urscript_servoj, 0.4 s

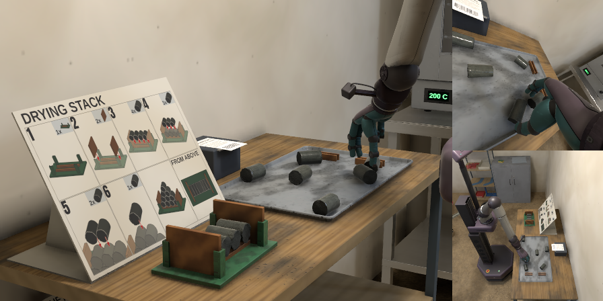R joints 43 45 1 108 -1 -11 0, 452 -341 64, 1 0 -100, 74 -67 0, 70, tips 15 4 125, 24 89 125, 7 88 125, -10 40 66, -21 39 59. Torso joints 760. Base. Camera -153 1231 502, 51 -82 -25, -85 -53 -1
servoj([0.7592, 0.7825, 0.0116, 1.8932, -0.0140, -0.1857, 0.0029])
rq_move(69)
set_thumb([0.015, 0.004, 0.125])
set_index([0.024, 0.089, 0.125])
set_middle([0.007, 0.088, 0.125])
set_ring([-0.010, 0.040, 0.066])
set_little([-0.021, 0.039, 0.059])
set_torso([0.760])
set_base([0.000, 0.000, 0.0000])

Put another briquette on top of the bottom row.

servoj([0.7599, 0.8734, 0.0104, 1.8739, -0.0162, -0.2563, 0.0029])
rq_move(102)
set_thumb([0.015, 0.009, 0.125])
set_index([0.024, 0.082, 0.125])
set_middle([0.007, 0.081, 0.125])
set_little([-0.021, 0.038, 0.059])
